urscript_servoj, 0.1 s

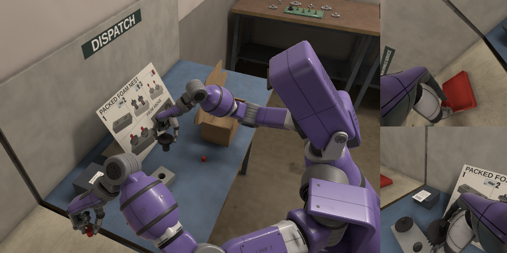R joints 84 26 -32 93 53 -85 39, 614 -78 1046, -5 41 -91, 99 13 0, 38, tips 15 9 125, 15 78 125, 6 45 63, -10 43 56. L joints 111 44 -57 77 37 -99 24, 635 377 1121, -10 38 -92, -96 -27 0, 5, tips 16 -32 124, 16 -59 125, 6 -45 62, -10 -43 56. Torso joints 424. Base. Camera 254 659 1840, 24 -70 -67, -95 -33 0
servoj([1.4700, 0.4519, -0.5563, 1.6236, 0.9181, -1.4819, 0.6865]) # right
rq_move(155) # right
set_thumb([0.015, 0.009, 0.125]) # right
set_index([0.015, 0.078, 0.125]) # right
set_middle([0.006, 0.045, 0.063]) # right
set_ring([-0.010, 0.043, 0.056]) # right
servoj([1.9400, 0.7610, -0.9933, 1.3402, 0.6545, -1.7214, 0.4172]) # left
rq_move(242) # left
set_thumb([0.016, -0.032, 0.124]) # left
set_index([0.016, -0.059, 0.125]) # left
set_middle([0.006, -0.045, 0.062]) # left
set_ring([-0.010, -0.043, 0.056]) # left
set_torso([0.424])
set_base([0.000, 0.000, 0.0000])

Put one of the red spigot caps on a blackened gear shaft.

servoj([1.4223, 0.3909, -0.6089, 1.6207, 0.8377, -1.4235, 0.7210]) # right
rq_move(195) # right
set_thumb([0.018, 0.033, 0.121]) # right
set_index([0.017, 0.055, 0.120]) # right
set_middle([0.006, 0.044, 0.063]) # right
set_ring([-0.010, 0.042, 0.056]) # right
servoj([1.9391, 0.7624, -0.9928, 1.3422, 0.6551, -1.7215, 0.4178]) # left
rq_move(255) # left
set_thumb([0.017, -0.040, 0.122]) # left
set_index([0.017, -0.051, 0.123]) # left
set_middle([0.006, -0.044, 0.063]) # left
set_ring([-0.010, -0.042, 0.056]) # left
